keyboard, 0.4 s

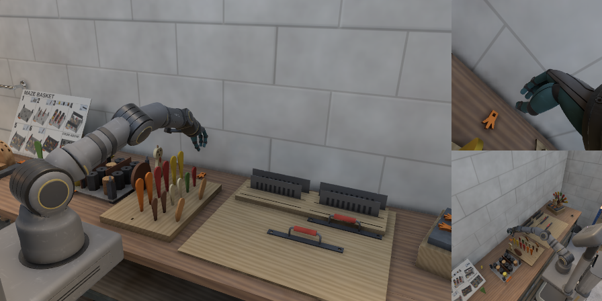R -96 526 1339, 10 97 23, 39 -25 89, 17, tips 13 25 104, 18 54 105, 3 54 105. Base. Camera 657, 0 38 93, 100 -1 0

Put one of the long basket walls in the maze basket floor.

B 0 -82 0.1
